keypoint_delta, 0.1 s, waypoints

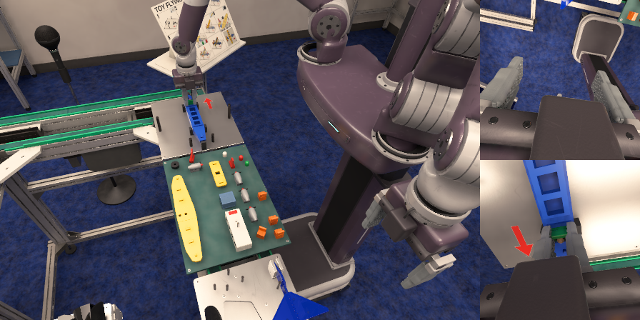R -158 695 895, -1 100 -1, -95 -1 -31, 19. L 256 450 216, 0 100 0, -32 0 95, 94. Base. Camera 1685, 2 75 66, 100 -3 0

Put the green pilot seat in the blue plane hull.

R500501498514500507486500497 L500500500 B500500500
